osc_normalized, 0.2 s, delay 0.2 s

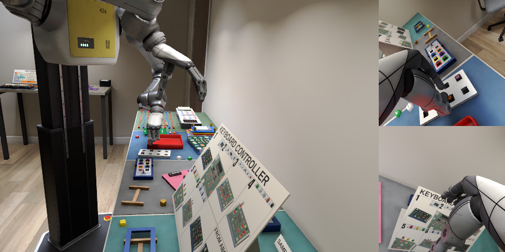R 623 -98 354, 5 3 -100, 91 41 6, 104, tips 9 -10 133, 25 112 135, 7 113 135, -11 113 131. L 288 167 49, 3 -4 -100, -57 82 -5, 0, tips 18 -39 122, 19 -63 124, 7 -47 80, -11 -44 71. Base. Camera 1036 -698 480, -51 81 -28, 84 54 6

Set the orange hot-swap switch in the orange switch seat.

[-0.002, 0.000, 0.001, 0.000, 0.000, 0.000, -1.00, 0.000, 0.000, 0.000, 0.000, 0.000, 0.000, 0.000, 0.000, 0.000, 0.000, 0.000, 0.000, -0.003, 0.000, -0.022, 0.000, 0.000, 0.000, 1.00, 0.000, 0.000, 0.000, 0.000, 0.000, 0.000, 0.000, 0.000, 0.000, 0.000, 0.000, 0.000, 0.000, 0.000, 0.000]
